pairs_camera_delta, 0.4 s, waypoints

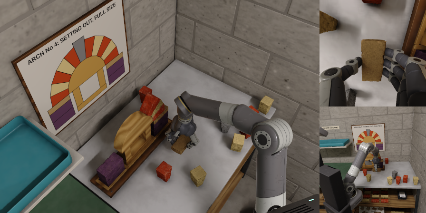R 109 164 1526, 0 64 77, -81 -45 37, 50, tips 0 -38 175, 30 36 178, 0 36 178, -30 36 178. Base. Camera 1376, -1 -64 -77

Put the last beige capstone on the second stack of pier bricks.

position x=-1 y=-62 z=-77 grip=-15 thumb thumb_x=+0 thumb_y=+22 thumb_z=-6 index index_x=+0 index_y=-12 index_z=-2 middle middle_x=+0 middle_y=-12 middle_z=-3 ring ring_x=+0 ring_y=-13 ring_z=-3 | base forward=+0 left=+0 turn_left=+0.0
